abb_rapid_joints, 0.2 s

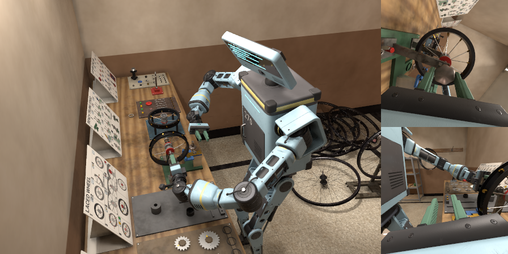R joints 53 67 -82 117 -5 40 -135, 301 -125 163, 0 100 -1, 98 1 20, 32. L joints 70 30 -86 73 -5 48 -15, 494 -1 154, -2 -100 0, 15 0 99, 46. Torso joints 515. Base. Camera 679 1129 1166, -19 -79 -58, -97 25 -1
T_ROB_R: MoveAbsJ [53.2,67.2,-82.3,117.1,-5.3,40.4,-135.0], vmax, fine, tool0;
T_ROB_R: g_MoveTo 32.4;
T_ROB_L: MoveAbsJ [69.5,30.1,-86.4,72.7,-4.9,48.3,-14.8], vmax, fine, tool0;
T_ROB_L: g_MoveTo 45.9;
Set_torso [515.2];
Set_base [0.0,0.0,0.0];

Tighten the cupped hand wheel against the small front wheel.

T_ROB_R: MoveAbsJ [53.2,67.1,-82.4,116.9,-5.3,40.4,-135.0], vmax, fine, tool0;
T_ROB_L: MoveAbsJ [69.7,30.1,-86.8,72.8,-4.4,48.2,-12.3], vmax, fine, tool0;
T_ROB_L: g_MoveTo 36.0;
